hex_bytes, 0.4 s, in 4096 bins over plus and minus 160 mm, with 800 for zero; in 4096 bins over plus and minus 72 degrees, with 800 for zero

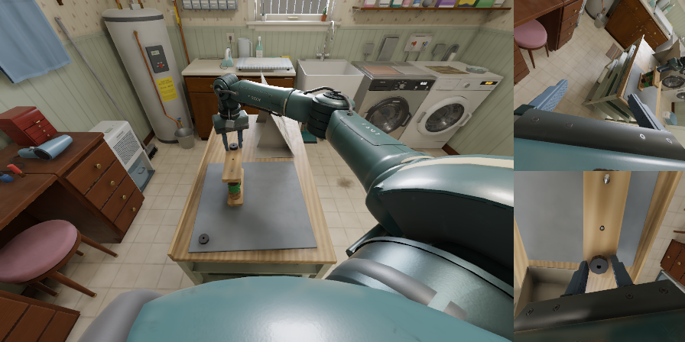R -86 401 546, 0 100 0, -94 0 -34, 40. L -523 226 -29, 0 64 77, 89 -35 29, 110. Base. Head -32 44. Camera 573, 0 70 72, 100 0 0

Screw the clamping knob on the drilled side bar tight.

7FE8038047FB7FF5F7A1D800800800800800800000800800800800800
